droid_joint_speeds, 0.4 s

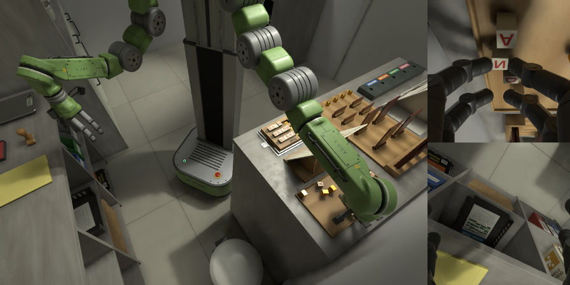R joints 7 -6 59 65 108 161 11, 503 -251 120, 0 0 -100, 0 100 0, 126, tips 18 -74 147, 18 74 147, -18 74 147, -18 -74 147. L joints 53 41 27 14 4 -100 34, 338 728 45, -37 27 -89, -60 -80 0, 14, tips 18 16 146, 18 -14 145, -18 -13 145, -18 13 145. Torso joints 718. Base. Camera 750 458 736, -52 -30 -80, -45 89 -4

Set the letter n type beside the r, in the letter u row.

[0.00, 0.00, 0.00, 0.00, 0.00, 0.00, 0.00, 0.00, 0.000, 0.000, 0.000, 0.000, 0.000, 0.000, 0.000, 0.000, 0.000, 0.000, 0.000, 0.000, 0.00, -0.08, 0.15, 0.01, 0.05, -0.10, 0.00, 1.00, 0.000, -0.013, -0.002, 0.000, 0.019, -0.004, 0.000, 0.017, -0.004, 0.000, -0.018, -0.004, 0.000, 0.000, 0.000, 0.000]
